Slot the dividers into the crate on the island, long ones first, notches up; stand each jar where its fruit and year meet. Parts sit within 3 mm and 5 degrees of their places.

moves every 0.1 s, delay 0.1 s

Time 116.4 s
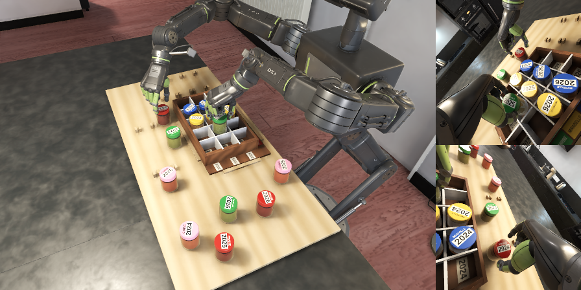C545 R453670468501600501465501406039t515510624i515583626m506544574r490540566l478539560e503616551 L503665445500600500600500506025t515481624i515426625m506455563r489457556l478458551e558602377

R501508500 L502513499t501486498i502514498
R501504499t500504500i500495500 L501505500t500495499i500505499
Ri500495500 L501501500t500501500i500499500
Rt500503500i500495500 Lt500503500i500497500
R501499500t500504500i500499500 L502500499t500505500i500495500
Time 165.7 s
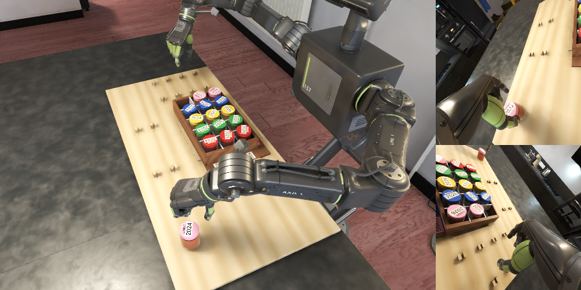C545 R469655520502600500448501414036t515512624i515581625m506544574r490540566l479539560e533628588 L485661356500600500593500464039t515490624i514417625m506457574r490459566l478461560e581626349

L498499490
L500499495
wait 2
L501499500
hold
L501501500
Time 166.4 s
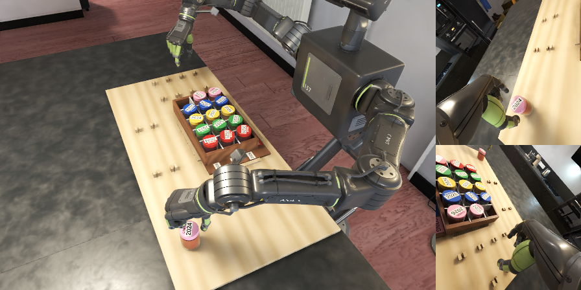C545 R469655520502600500448501414036t515512624i515581625m506544574r490540566l479539560e533628588 L483661350500600500593500465039t515490624i514417625m507457574r490459566l478461560e578627350

L500505501
L500511502501500500500
L500518501
L501520500t500495500i500505500
L501515500500500501500
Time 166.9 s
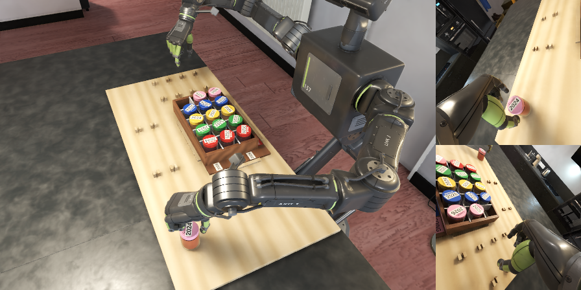C545 R469655520502600500448501414036t515512624i515581625m506544574r490540566l479539560e533628588 L483666351500600501593500464039t515490624i514417625m507457574r490459566l478461560e578629350

L502508500i500505500
L502503500t500496500i500505500
Li500505500
Lt500496500i500505500
Lt500496500i500502500
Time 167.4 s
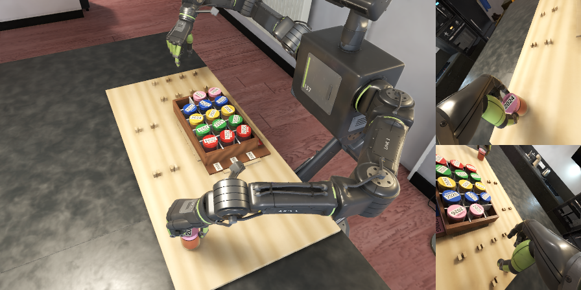C545 R469655520502600500448501414036t515512624i515581625m506544574r490540566l479539560e533628588 L483671351499600501593501464028t515484624i514424625m507457574r490459566l478461560e579632350

Lt500501500
Lt500494499i501507499m500500499r500500499l501500499
L501496499t501488498i502514497m500500497r500500497l501500497
L501490499t501483497i502518496
L501479500t501483497m500500497r500500497l501500497
L501467501t501482497m500500497r500500497l501499497e496483504
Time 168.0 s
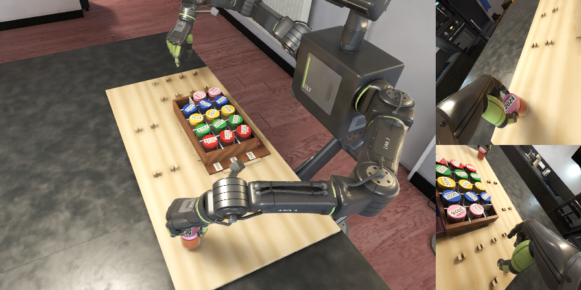C545 R469655520502600500448501414036t515512624i515581625m506544574r490540566l479539560e533628588 L483668350499600501593501464025t515482624i515427625m507456571r490460563l479461557e579630350

L501458502m500500497e494478506
L501455502m500500497r500500497l500500498e493478507
L500460513m500500497r500500497l500500498
L498472528
L497484543m500500497r500499498l500499498
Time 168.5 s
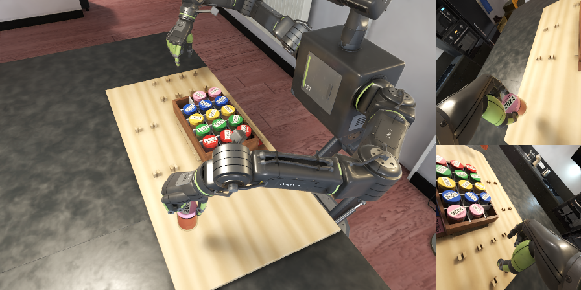C545 R469655520502600500448501414036t515512624i515581625m506544574r490540566l479539560e533628588 L482648356499600501593501464025t515482624i514427625m507456566r490460559l479460553e576620352

L496492551
L496497553e496494505
L496499553m500499498r499499499l500499499e491492508
L497498553e488492510
L496498553e486493512
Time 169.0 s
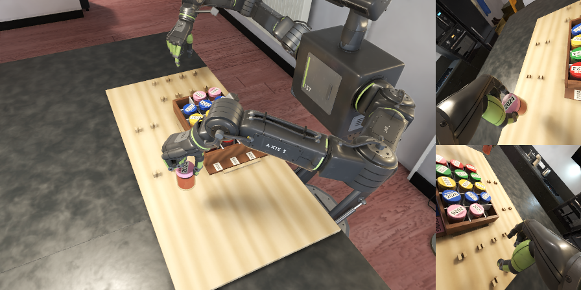C545 R469655520502600500448501414036t515512624i515581625m506544574r490540566l479539560e533628588 L480647385499600500593501464026t515482624i514427625m507456563r490458557l478459551e573617356

L496499552r500499499l500499499e486493513
L496499553e483492516
L497498552e482492518
L497498552e481492521
L497498552e479492524
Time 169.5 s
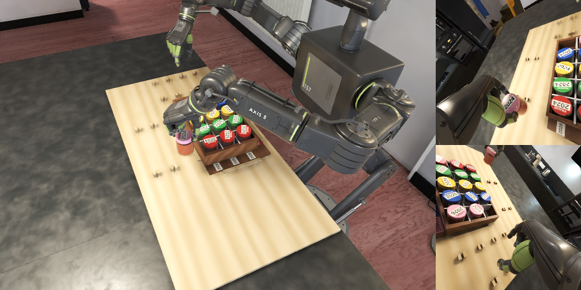C545 R469655520502600500448501414036t515512624i515581625m506544574r490540566l479539560e533628588 L477647413500600501593500464026t515482624i514427625m507455563r490458556l478458551e564612365

L497498552e479492526
L496498553e479492529
L496499552e480492532
L496498552e480493534
L497498552e481494536
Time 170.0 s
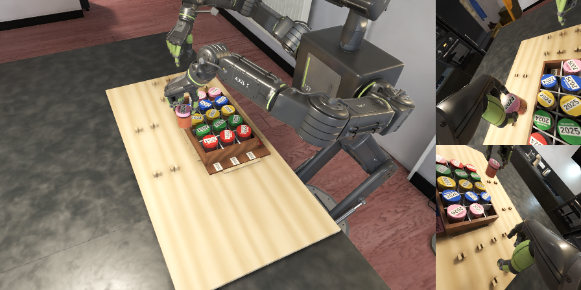C545 R469655520502600500448501414036t515512624i515581625m506544574r490540566l479539560e533628588 L475647439500600500593500464026t515482624i514427625m507455563r490458556l478458551e555609377

L497498553e482495539
L497499552e483496542
L497498551e485498543
L497498548e488499543
L498500540e491501538
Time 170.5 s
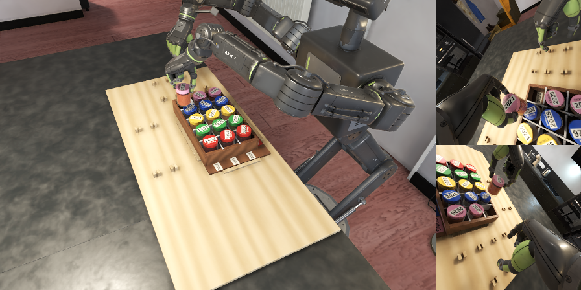C545 R469655520502600500448501414036t515512624i515581625m506544574r490540566l479539560e533628588 L472647467500600500593500464026t515482624i514427625m507455563r490458556l478458551e546606398

L499504530e493503529
L499508519e495505519
L500509508
L501506501
hold
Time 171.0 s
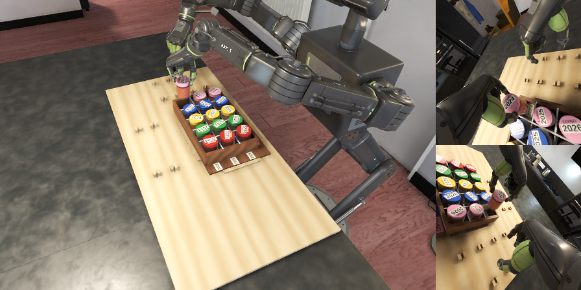C545 R469655520502600500448501414036t515512624i515581625m506544574r490540566l479539560e533628587 L471651479500600500593500464026t515482624i514427625m507455563r490458556l478458551e543608410

hold
hold
L503505500
L503513500
L502521499
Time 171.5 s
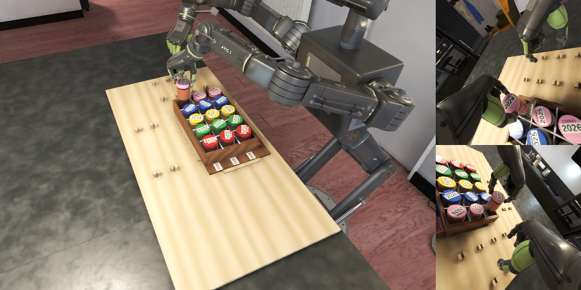C545 R469655520502600500448501414036t515512624i515581625m506544574r490540566l479539560e533628587 L472653479500600500593500464026t515482624i514427625m507455563r490458556l478458551e543608410

L502525499e494520498
L502528499e494522498
L502526499e494522499
L502518499500500500500e495520500
L502512500t501486498i502512498
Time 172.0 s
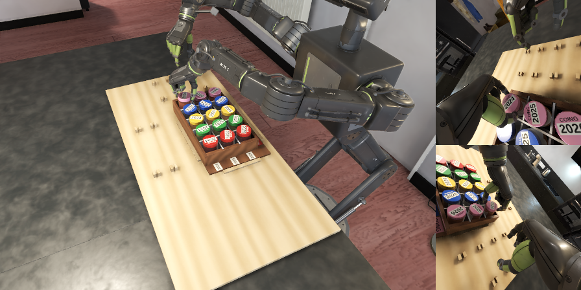C545 R469655520502600500448501414036t515512624i515581625m506544574r490540566l479539560e533628587 L472668479500600501593500464026t515482624i514427625m507455563r490458556l478458551e540620407

L502506500t501495500i501504500
Lt500501500i500499500
L502500499t500504500i500497500
Lt500505500i500496500
Lt500506500i500494500m500501505r500500503l500502504
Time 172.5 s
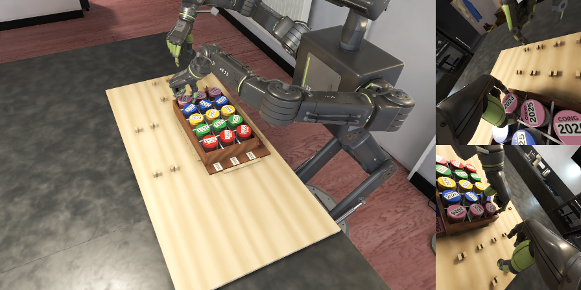C545 R469655520502600500448501414036t515512624i515581625m506544574r490540566l479539560e533628587 L472670479500600500593500464030t515484624i515424625m507455563r490458556l478458551e540621407

Lt500503500m500502507r500501504l500501503
Lm500501509r500502507l501502506
L501497500m500500506r500501504l501501502
L501493500m500499504r500500504l500500502
L502487499r500500502l500500502
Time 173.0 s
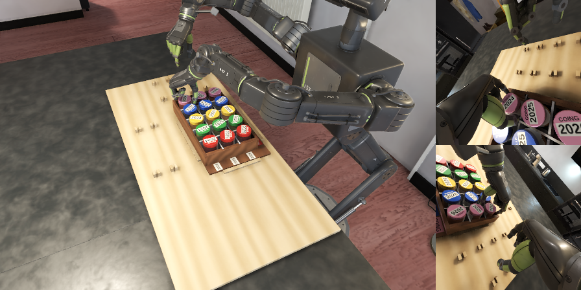C545 R469655520502600500448501414036t515512624i515581625m506544574r490540566l479539560e533628587 L472669479500600500593500464035t514488624i514419625m507457573r490459563l478460556e540621407

L503477497m500500502r500501503l500500503
L505469494t501502500i501497500r500500502l500500502
L513466485r500500502l500500501
L520468476t500505500i500495500r500500501l501500501
L523471470t500504500
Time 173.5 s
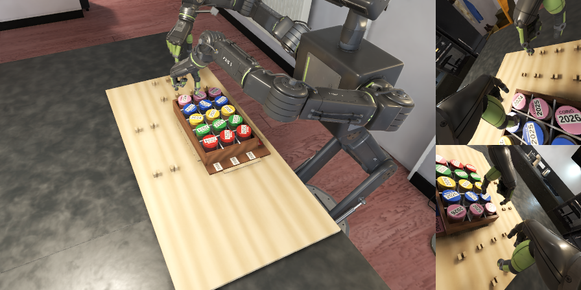C545 R469655520502600500448501414036t515512624i515581625m506544574r490540566l479539560e533628587 L475656475500600500593500464038t515490624i515416625m507457574r490459566l478460559e542616404

L523476470t500505500i500496500e513486471
L520481476l500501501e512488477
L515485482i500498500
L511490488
L507493491i500499500
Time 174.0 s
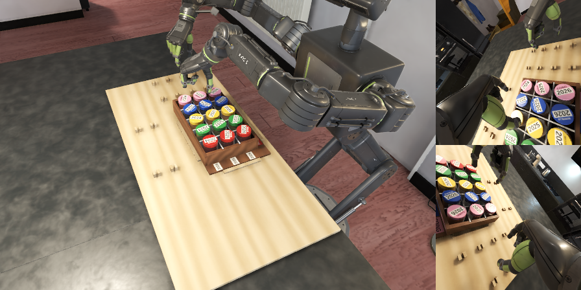C545 R469655520502600500448501414036t515512624i515581625m506544574r490540566l479539560e533628588 L485646462500600501593500464046t515495624i515411625m507457574r490460566l479461560e549609388

hold
hold
hold
hold
hold
